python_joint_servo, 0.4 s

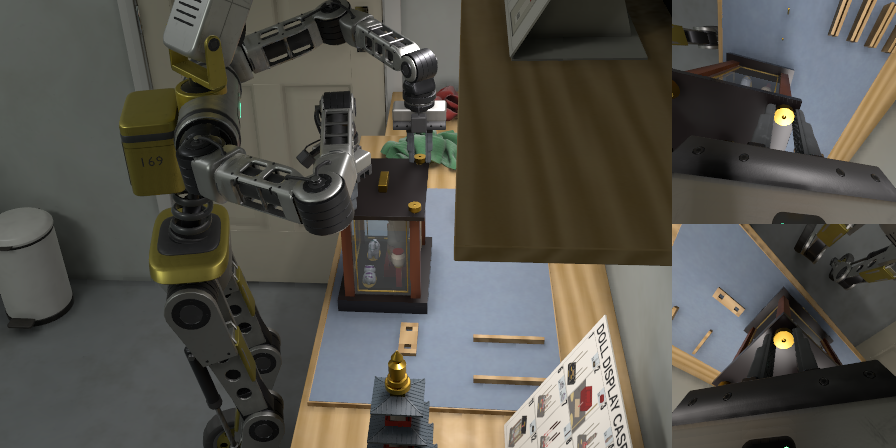R joints 96 50 -83 133 -79 95 38, 306 -153 270, 1 1 -100, -72 70 0, 25. L joints 106 11 -103 76 108 -85 -39, 485 12 269, 0 0 -100, 98 -20 0, 24. Torso joints 467. Base. Camera 217 -1664 1186, 4 84 -54, 99 -8 -6
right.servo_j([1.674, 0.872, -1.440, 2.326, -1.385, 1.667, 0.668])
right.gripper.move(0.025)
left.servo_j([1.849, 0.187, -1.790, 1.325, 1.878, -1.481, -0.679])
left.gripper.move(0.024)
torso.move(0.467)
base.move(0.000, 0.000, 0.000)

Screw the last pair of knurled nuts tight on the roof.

right.servo_j([1.717, 0.874, -1.482, 2.326, -1.364, 1.647, 1.501])
right.gripper.move(0.000)
left.servo_j([1.809, 0.194, -1.723, 1.321, 1.826, -1.529, -1.503])
left.gripper.move(0.000)
